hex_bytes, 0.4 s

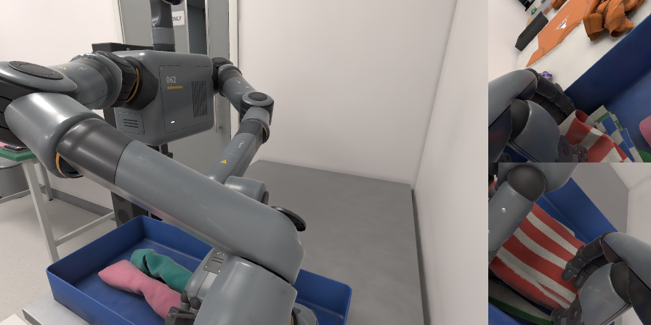R 55 398 262, 11 99 -9, 47 3 88, 35, tips 16 21 124, 26 72 125, 6 73 125, -15 73 121. L -61 394 317, 1 99 -17, 48 14 86, 34, tips 16 -22 124, 26 -72 125, 6 -73 125, -15 -73 121. Base. Camera 1260, 0 32 95, 100 0 0

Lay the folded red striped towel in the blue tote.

7D97C27218008008009DA7FE7EE7FF80481A8008008008008008008007EE7A572D8248057FB9B67FF8188008008008008007F08017FD7EA801800800800
